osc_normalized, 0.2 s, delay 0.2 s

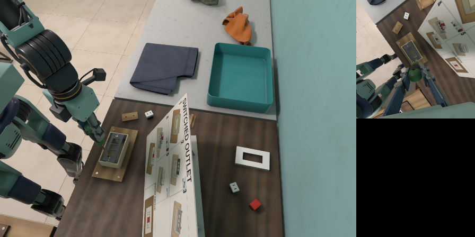R 424 -6 1038, -1 2 -100, 95 -30 -1, 31. Base. Camera 723 -289 1601, -11 54 -83, 98 18 -1

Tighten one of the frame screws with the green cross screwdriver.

[0.001, 0.002, -0.027, 0.000, 0.000, 0.000, 0.70, 0.000, 0.000, 0.000]
